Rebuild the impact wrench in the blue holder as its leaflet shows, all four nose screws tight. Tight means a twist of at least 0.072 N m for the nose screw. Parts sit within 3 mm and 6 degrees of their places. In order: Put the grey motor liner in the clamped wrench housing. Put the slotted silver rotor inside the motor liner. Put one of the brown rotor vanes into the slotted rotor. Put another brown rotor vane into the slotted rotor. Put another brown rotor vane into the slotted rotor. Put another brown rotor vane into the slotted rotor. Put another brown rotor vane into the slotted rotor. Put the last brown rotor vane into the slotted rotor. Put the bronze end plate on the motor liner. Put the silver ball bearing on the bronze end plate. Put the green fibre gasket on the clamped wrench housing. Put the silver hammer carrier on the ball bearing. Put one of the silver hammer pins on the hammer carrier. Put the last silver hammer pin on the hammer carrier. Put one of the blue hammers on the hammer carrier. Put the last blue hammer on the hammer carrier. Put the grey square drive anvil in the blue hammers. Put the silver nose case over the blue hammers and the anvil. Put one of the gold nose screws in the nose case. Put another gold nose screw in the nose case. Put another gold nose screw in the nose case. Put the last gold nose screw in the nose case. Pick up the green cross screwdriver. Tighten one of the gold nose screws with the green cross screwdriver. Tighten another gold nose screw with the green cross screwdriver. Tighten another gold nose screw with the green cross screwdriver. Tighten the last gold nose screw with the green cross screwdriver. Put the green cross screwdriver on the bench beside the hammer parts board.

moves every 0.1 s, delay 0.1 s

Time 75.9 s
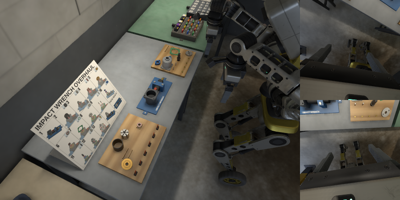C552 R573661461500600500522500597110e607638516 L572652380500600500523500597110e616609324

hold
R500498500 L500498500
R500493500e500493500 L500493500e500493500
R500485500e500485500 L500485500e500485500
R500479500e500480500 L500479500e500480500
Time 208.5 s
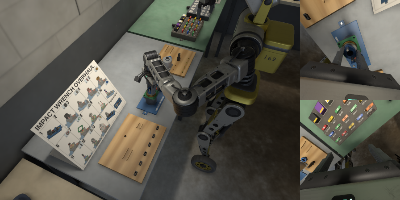C552 R593685579500600500581500559110e665634572 L501703424500600500451500587036e531643358

hold
hold
L500495500
L500485500
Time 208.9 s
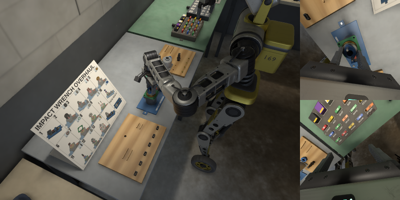C552 R593685579500600500581500559110e665634572 L501703424500600500451500587042e531643358

L503477509
L508476523
L513482537
L516492546
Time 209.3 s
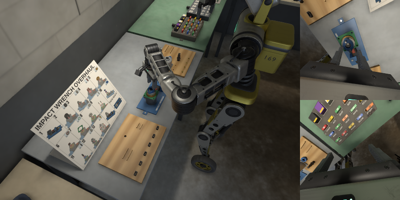C552 R593685579500600500581500559110e665634572 L503694430500600500451500587042e527642364

L517498549
L517501550e483503542
L517501550500500500503e485500546
L517500550
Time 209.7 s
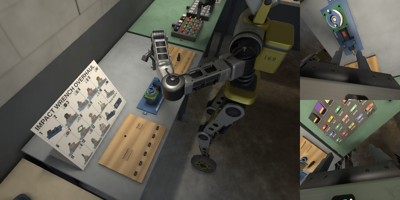C552 R593685579500600500581500559110e665633572 L511693452500600500451500587044e519643384

L517499550
L517500550
L517500550501499500500
L517500550
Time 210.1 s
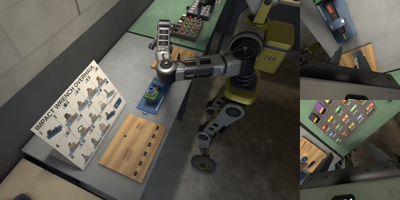C552 R593685579500600500581500559110e665634572 L519693475500600499451501587045e517644406

L517500550
L517500550
L517502549
L517506548
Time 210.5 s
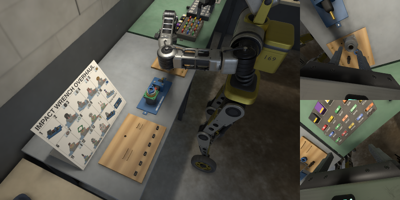C552 R593685579500600500581500559110e665634572 L525693494500600500450500587045e520643423

L514518539
L508534523
L502539509
L500532502
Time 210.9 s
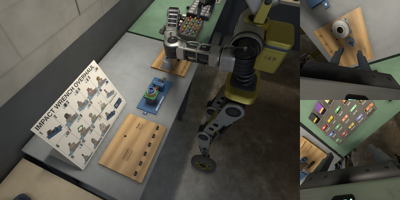C552 R593685579500600500581500559110e665634572 L532703511500600500451501587045e528648440

L500519500
L500507500
L500502500
hold
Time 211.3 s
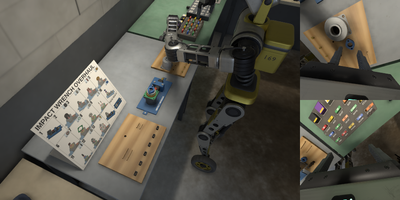C552 R593685579500600500581500559110e665634572 L532710512500600500451500587045e528651440

hold
L500508500
L499516500
L499519500
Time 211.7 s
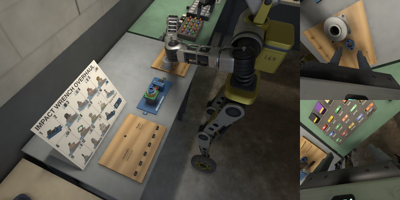C552 R593685579500600500581500559110e665634572 L532713512500600500451500587045e529652440

L500518500500499500500
L500518500
L500516500
L500515500
